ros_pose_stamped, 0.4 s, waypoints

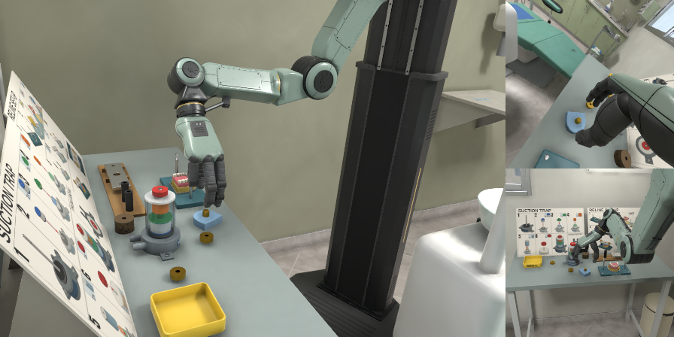R 603 -100 902, 0 -1 -100, 44 90 -1, 70, tips 19 12 149, 30 101 150, 8 101 150, -13 49 79. Base. Camera 1211 528 1325, -71 -59 -38, -65 75 7
pose: {position: {x: 0.6033, y: -0.1001, z: 0.9019}, orientation: {x: 0.228, y: 0.974, z: -0.004, w: 0.001}}
gripper: {position: 0.0702}
thumb: {thumb_x: 0.0193, thumb_y: 0.0115, thumb_z: 0.1487}
index: {index_x: 0.0304, index_y: 0.1009, index_z: 0.1504}
middle: {middle_x: 0.0078, middle_y: 0.1007, middle_z: 0.1500}
ring: {ring_x: -0.0134, ring_y: 0.0487, ring_z: 0.0794}
base: {forward: 0.0000, left: 0.0000, turn_left: 0.000}

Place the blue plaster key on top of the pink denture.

pose: {position: {x: 0.6037, y: -0.1004, z: 0.8820}, orientation: {x: -0.008, y: 1.000, z: 0.000, w: -0.001}}
gripper: {position: 0.0706}
thumb: {thumb_x: 0.0199, thumb_y: 0.0117, thumb_z: 0.1486}
index: {index_x: 0.0304, index_y: 0.1011, index_z: 0.1504}
middle: {middle_x: 0.0078, middle_y: 0.1008, middle_z: 0.1500}
ring: {ring_x: -0.0134, ring_y: 0.0488, ring_z: 0.0787}
base: {forward: -0.0001, left: 0.0000, turn_left: 0.000}
